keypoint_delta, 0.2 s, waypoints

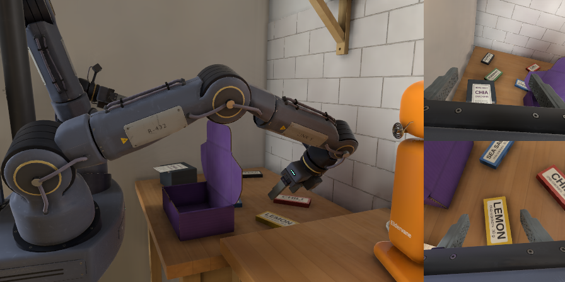R 193 299 822, -42 74 52, 79 2 61, 78. L -286 74 1131, 89 32 33, 39 -13 -91, 110. Base. Camera 403, 0 19 98, 100 1 0

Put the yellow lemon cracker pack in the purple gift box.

R503512499504507491500504497 L500500500500500500500500500 B500500500
